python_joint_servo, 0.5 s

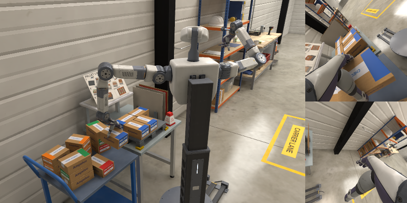R joints 93 72 -45 99 -99 103 -158, 489 -427 746, 0 0 -100, 100 0 0, 96, tips 15 -12 123, 21 106 124, 4 106 125, -13 107 122, -28 104 102. L joints 10 102 -97 97 46 36 -2, 158 544 220, 7 10 -99, -72 70 2, 96, tips 16 17 121, 21 -111 120, 4 -110 124, -12 -110 121, -28 -105 102. Torso joints 886. Base. Camera -1467 520 1202, 90 -15 -41, -17 -99 -1
right.servo_j([1.618, 1.251, -0.790, 1.728, -1.719, 1.800, -2.753])
right.gripper.move(0.096)
right.move_thumb(0.015, -0.012, 0.123)
right.move_index(0.021, 0.106, 0.124)
right.move_middle(0.004, 0.106, 0.125)
right.move_ring(-0.013, 0.107, 0.122)
right.move_little(-0.028, 0.104, 0.102)
left.servo_j([0.181, 1.775, -1.685, 1.695, 0.796, 0.632, -0.027])
left.gripper.move(0.096)
left.move_thumb(0.016, 0.017, 0.121)
left.move_index(0.021, -0.111, 0.120)
left.move_middle(0.004, -0.110, 0.124)
left.move_ring(-0.012, -0.110, 0.121)
left.move_little(-0.028, -0.105, 0.102)
torso.move(0.886)
base.move(0.000, 0.000, 0.000)

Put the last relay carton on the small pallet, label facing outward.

right.servo_j([1.615, 1.255, -0.789, 1.728, -1.716, 1.797, -2.755])
left.servo_j([0.252, 1.866, -1.407, 2.061, 0.793, 0.212, 0.076])
left.move_thumb(0.008, -0.004, 0.124)
left.move_index(0.021, -0.094, 0.124)
left.move_middle(0.005, -0.093, 0.126)
left.move_ring(-0.011, -0.097, 0.123)
